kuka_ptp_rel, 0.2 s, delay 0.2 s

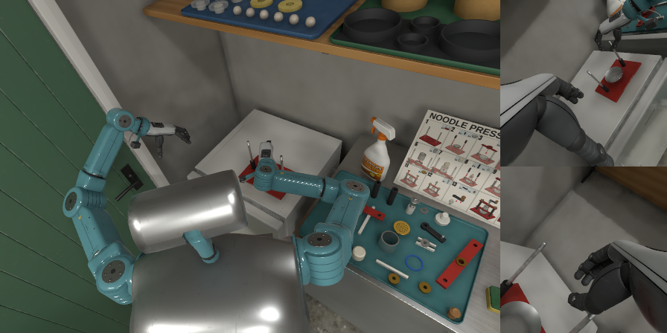R joints 65 34 -70 119 -3 -92 77, 567 -142 146, 54 -9 -84, 82 -14 55, 23, tips 15 28 124, 24 65 125, 6 66 126. L joints 94 42 -60 81 97 -84 -20, 552 198 271, 0 -1 -100, -50 86 0, 96, tips 15 12 123, 21 -106 124, 4 -106 125. Torso joints 341. Base. Camera -199 -162 986, 65 8 -76, -5 -99 -15

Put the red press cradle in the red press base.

R: PTP_REL {A1 0.09, A2 8.44, A3 4.40, A4 1.82, A5 9.78, A6 3.44, A7 -2.49}
R: GRIP(22.9)
L: PTP_REL {A1 0.00, A2 0.06, A3 0.03, A4 0.08, A5 0.02, A6 -0.01, A7 0.02}
